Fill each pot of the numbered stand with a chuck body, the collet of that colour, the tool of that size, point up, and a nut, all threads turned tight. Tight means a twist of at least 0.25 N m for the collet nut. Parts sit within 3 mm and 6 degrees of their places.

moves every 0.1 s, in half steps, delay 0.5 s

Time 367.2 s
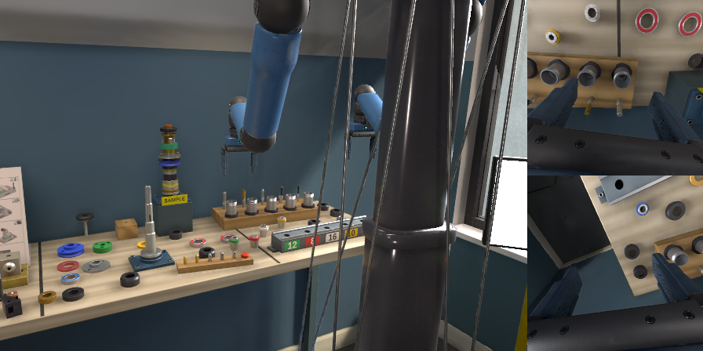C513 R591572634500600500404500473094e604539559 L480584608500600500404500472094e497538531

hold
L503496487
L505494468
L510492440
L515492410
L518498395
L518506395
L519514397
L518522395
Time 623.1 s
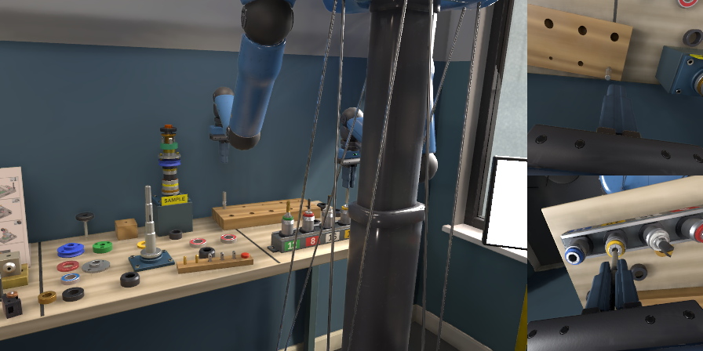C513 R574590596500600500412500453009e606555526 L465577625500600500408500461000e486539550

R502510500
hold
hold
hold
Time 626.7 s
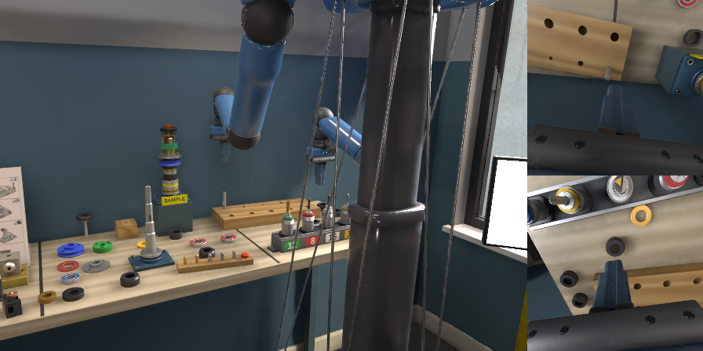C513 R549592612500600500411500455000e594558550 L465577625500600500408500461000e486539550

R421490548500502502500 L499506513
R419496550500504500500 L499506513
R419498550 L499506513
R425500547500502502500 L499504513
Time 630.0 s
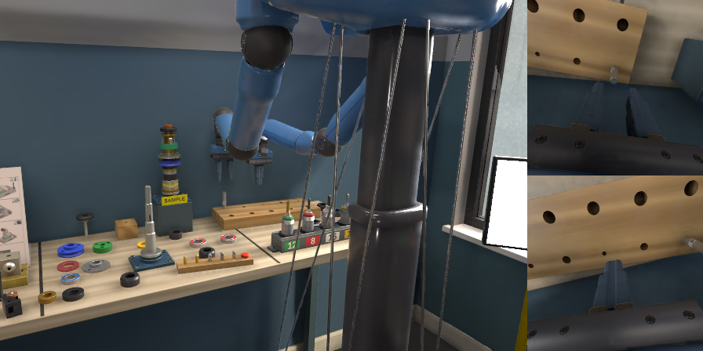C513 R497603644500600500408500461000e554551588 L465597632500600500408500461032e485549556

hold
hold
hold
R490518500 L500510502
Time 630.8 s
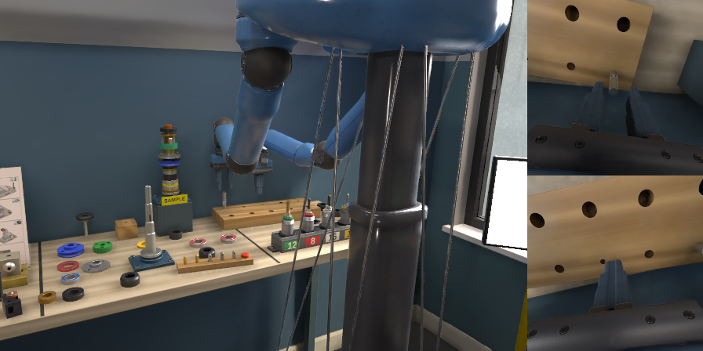C513 R497611644500600500408500461000e554561588 L464605632500600500408500461032e485559556

R498530499 L501536498
R500526498 L500532500
R500524500 L500524500500500500468
R500520500 L500514500
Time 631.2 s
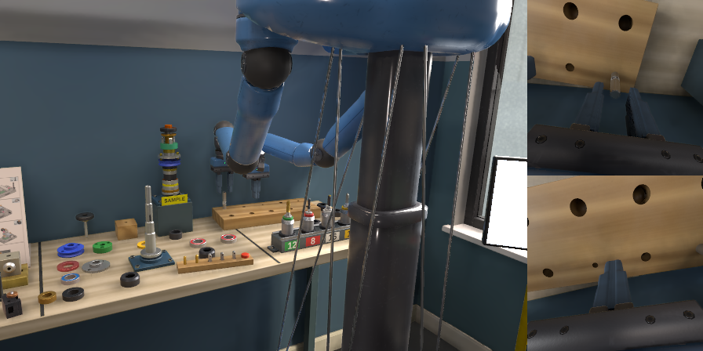C513 R494616644500600500408500461000e552559589 L465608633500600500408500461032e485559556

R502520500
R502528500
R502532500 L499502502
R502534500
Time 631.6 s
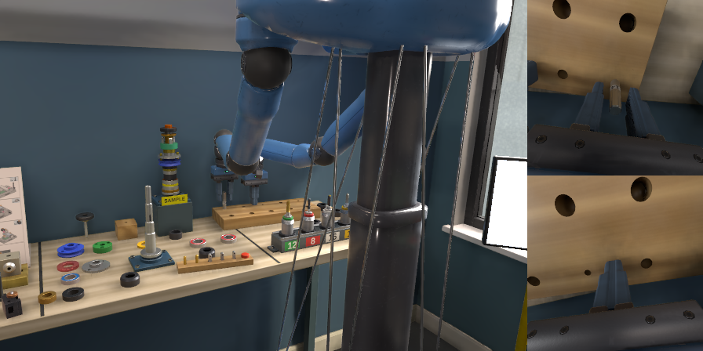C513 R493623644500600500408500461000e551558590 L465616633500600500408500461032e485559556

hold
hold
L499500504
L499496504
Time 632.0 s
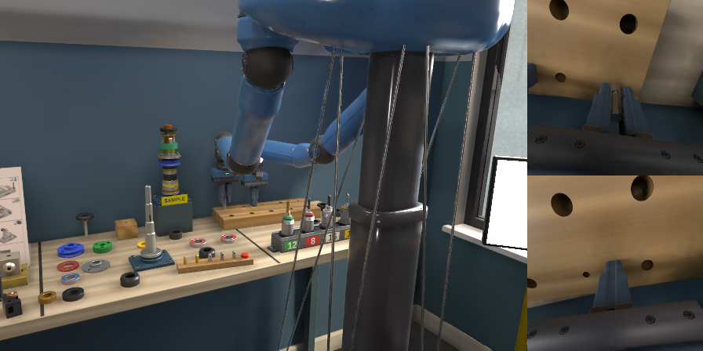C513 R492624644500600501408500461000e550557590 L465618632499600500408500461013e485559556

L499494504
L499490504
L499488504
L499486504
L499482504
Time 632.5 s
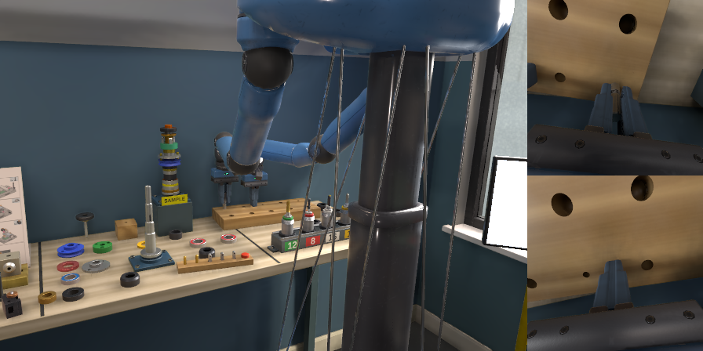C513 R492624644500600500408500461000e550557591 L465618632500600500408500461013e485559556

L499480504
hold
hold
hold
hold
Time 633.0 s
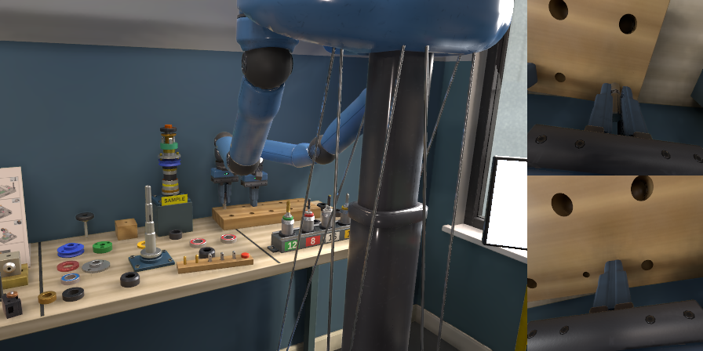C513 R492624644500600500408500461000e550557590 L465618632500600500408500461013e485560555

hold
L499478504
hold
hold
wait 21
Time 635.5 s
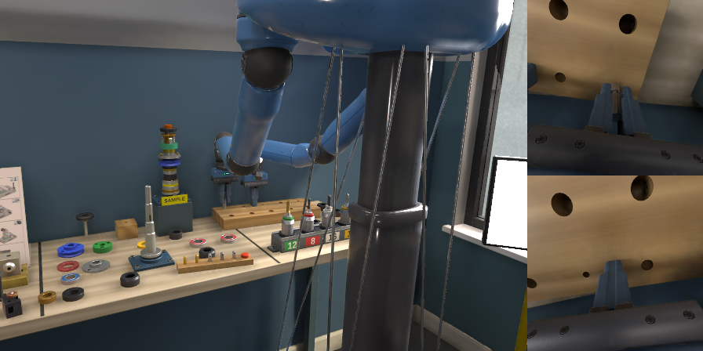C513 R492624644500600500408500461000e550557590 L465618632500600500408500461013e485560555

hold
hold
hold
hold
hold
hold
hold
hold
hold
hold
hold
hold
L499478504
hold
hold
hold
hold
hold
hold
hold
hold
hold
hold
hold
hold
L499478504
hold
hold
hold
hold
hold
hold
hold
hold
hold
hold
hold
hold
L499478504
hold
hold
hold
hold
hold
hold
hold
hold
hold
hold
hold
hold
L499478504
hold
hold
hold
hold
hold
hold
hold
hold
hold
L499476504
hold
hold
hold
hold
hold
hold
hold
hold
hold
hold
hold
hold
hold
hold
hold
hold
hold
hold
hold
hold
L499476504
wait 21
L499476506
hold
hold
hold
hold
hold
hold
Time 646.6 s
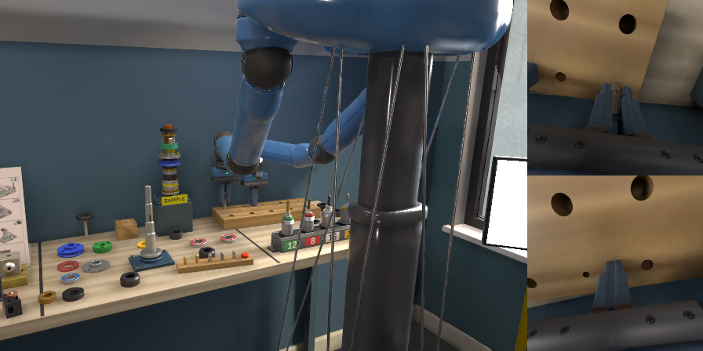C513 R492624645500600500408500461000e550557590 L465617632500600500408500461013e485560555

L499474506
hold
hold
hold
hold
hold
hold
hold
hold
hold
hold
hold
hold
hold
hold
hold
hold
hold
hold
hold
hold
hold
hold
L499474506
hold
hold
hold
hold
hold
hold
hold
hold
hold
hold
hold
hold
hold
hold
hold
hold
hold
hold
hold
hold
hold
hold
hold
hold
L499474506
hold
hold
hold
hold
hold
hold
hold
L499472506
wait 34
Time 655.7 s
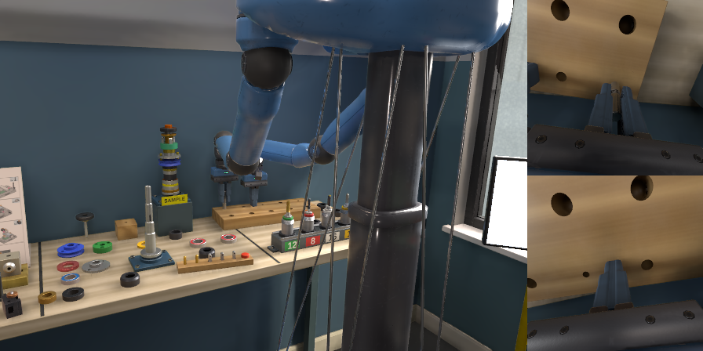C513 R492624645500600500408500461000e550557590 L465617632500600500408500461013e485559555

hold
hold
hold
hold
hold
hold
hold
L499472506
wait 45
L499472506
hold
hold
hold
hold
hold
hold
hold
hold
hold
hold
hold
hold
hold
hold
hold
hold
hold
hold
hold
hold
hold
hold
hold
hold
hold
hold
hold
hold
hold
hold
hold
L499472506
hold
hold
hold
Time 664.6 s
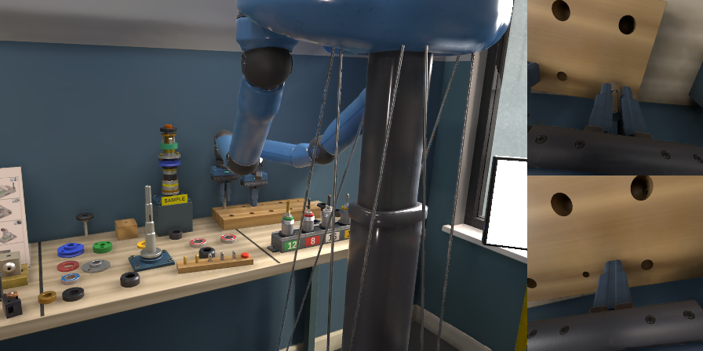C513 R492624645500600500408500461000e550557590 L465616632500600500408500461013e485559555

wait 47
L499472506
hold
hold
hold
hold
hold
hold
hold
hold
hold
hold
hold
hold
hold
hold
hold
hold
hold
hold
hold
hold
hold
hold
hold
hold
hold
hold
hold
hold
hold
hold
hold
hold
hold
hold
hold
hold
hold
hold
L499472506
hold
hold
hold
hold
hold
hold
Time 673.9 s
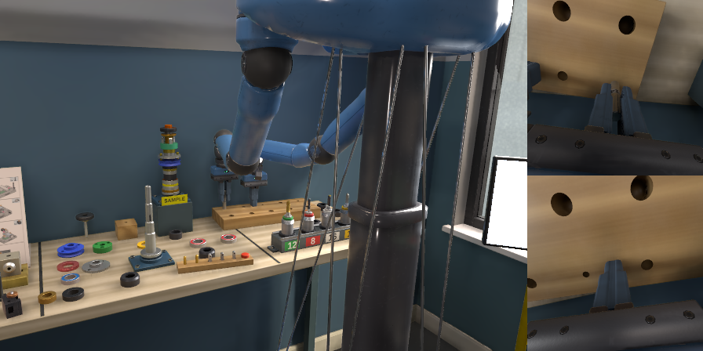C513 R492624645500600500408500461000e550557590 L465615632500600499408500461013e485559555

hold
hold
hold
hold
hold
hold
hold
hold
hold
hold
hold
hold
hold
hold
hold
hold
hold
hold
hold
hold
hold
hold
hold
hold
hold
hold
hold
hold
hold
hold
hold
hold
hold
hold
hold
hold
L499472506
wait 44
L499472506
hold
hold
hold
hold
hold
hold
hold
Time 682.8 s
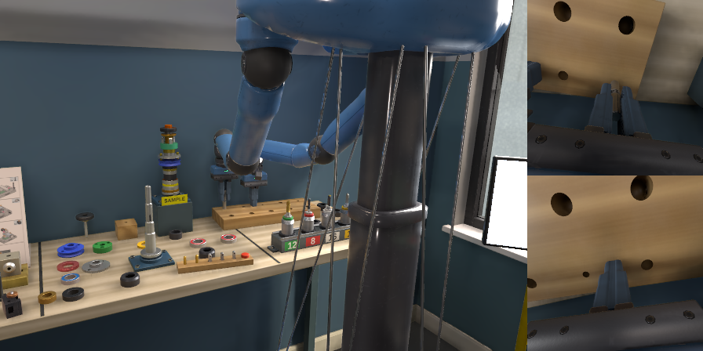C513 R492624645500600500408500461000e550557590 L465615632500600499408500461013e485559555

hold
hold
hold
hold
hold
hold
hold
hold
hold
hold
hold
hold
hold
hold
hold
hold
hold
hold
hold
hold
hold
hold
hold
hold
hold
hold
hold
hold
hold
hold
hold
hold
hold
L500472508
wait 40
L499472506
hold
hold
hold
hold
hold
hold
hold
hold
hold
hold
hold
hold
hold
hold
hold
hold
hold
hold
hold
hold
hold
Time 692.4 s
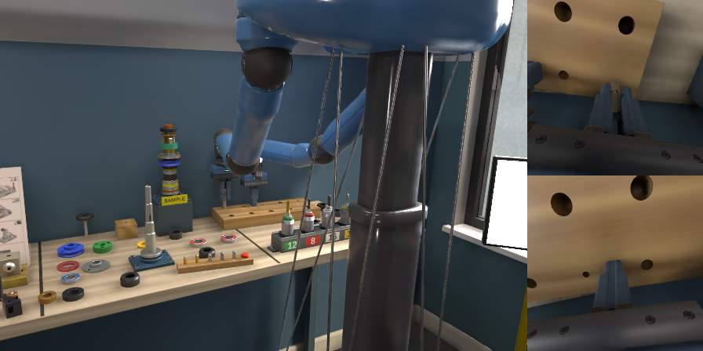C513 R492624645500600500408500461000e550557590 L465614632500600499408500461013e485559555

hold
hold
hold
hold
hold
hold
hold
hold
hold
hold
hold
hold
hold
hold
hold
hold
L500472508
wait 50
L500472508
hold
hold
hold
hold
hold
hold
hold
hold
hold
hold
hold
hold
hold
hold
hold
hold
hold
hold
hold
hold
hold
hold
hold
hold
hold
hold
hold
hold
hold
hold
hold
hold
hold
hold
hold
hold
hold
hold
hold
hold
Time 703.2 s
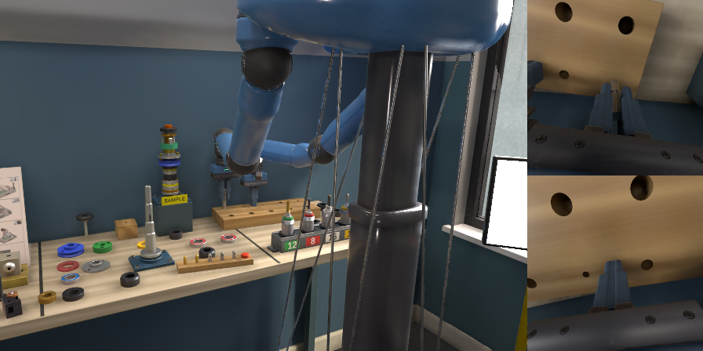C513 R492624645500600500408500461000e550557590 L465614632500600499408500461013e485559556

hold
hold
hold
hold
hold
hold
hold
hold
hold
hold
hold
hold
hold
hold
L500472508
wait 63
L500472508
hold
hold
hold
hold
hold
hold
hold
hold
hold
hold
hold
hold
hold
hold
hold
hold
hold
hold
hold
hold
hold
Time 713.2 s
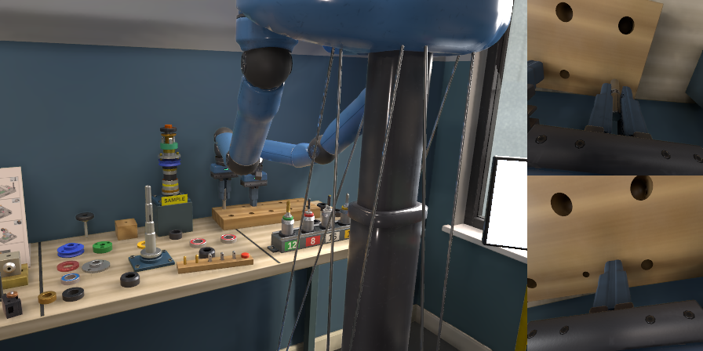C513 R492624645500600500408500461000e550557590 L465613632500600499408500461013e485559556

hold
hold
hold
hold
hold
hold
hold
hold
hold
hold
hold
hold
hold
hold
hold
hold
hold
hold
hold
hold
hold
hold
hold
hold
hold
hold
hold
hold
hold
hold
hold
hold
hold
hold
L500472508
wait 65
L500474508
hold
hold
hold
hold
hold
hold
hold
hold
hold
hold
hold
hold
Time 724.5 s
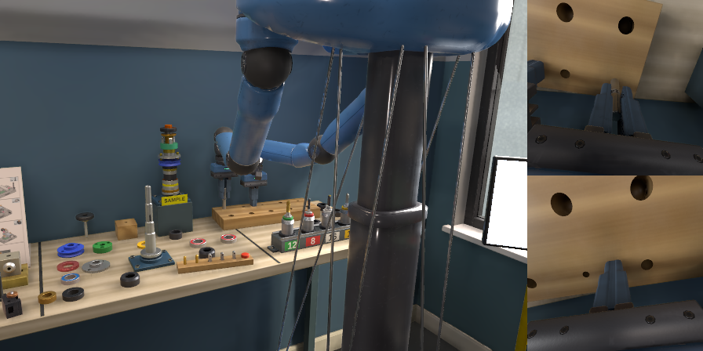C513 R492624645500600500408500461000e550557590 L465613632500600499408500461013e485559556

hold
L500472508
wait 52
L499486504
L500496502502500500511
L500500500
hold
hold
hold
hold
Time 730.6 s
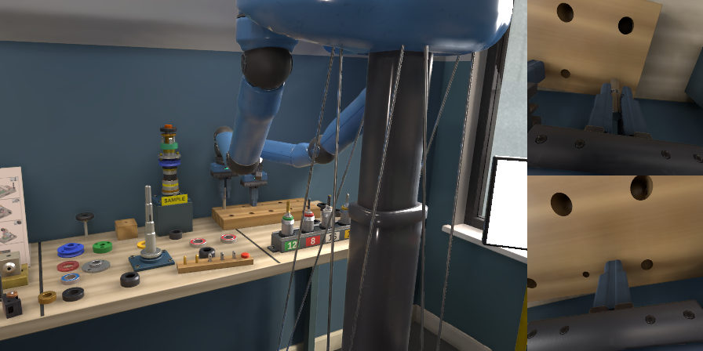C513 R492624645500600500408500461000e550557591 L465613632500600500408500461013e485559556

L496504507
L496506509
L496506511
L498506509
